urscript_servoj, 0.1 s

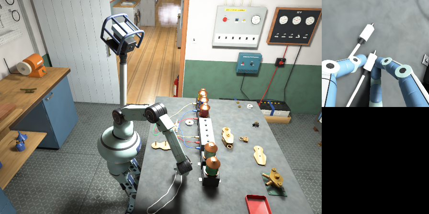R joints 40 51 86 -146 -68 116, 431 -229 16, 3 58 -81, 100 1 5, 10, tips 0 -25 147, 8 3 149, -4 4 147. Torso joints 309. Base. Camera 352 -1206 1196, -7 82 -57, 100 9 1
servoj([0.7065, 0.8882, 1.4977, -2.5547, -1.1806, 2.0304])
rq_move(237)
set_thumb([0.000, -0.025, 0.147])
set_index([0.008, 0.003, 0.149])
set_middle([-0.004, 0.004, 0.147])
set_torso([0.309])
set_base([0.000, 0.000, 0.0000])

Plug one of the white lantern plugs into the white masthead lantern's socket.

servoj([0.7042, 0.8984, 1.4998, -2.5401, -1.1604, 2.0121])
rq_move(239)
set_thumb([0.000, -0.010, 0.140])
set_index([-0.016, -0.009, 0.132])
set_middle([0.015, -0.008, 0.132])
set_base([0.000, 0.000, 0.0001])
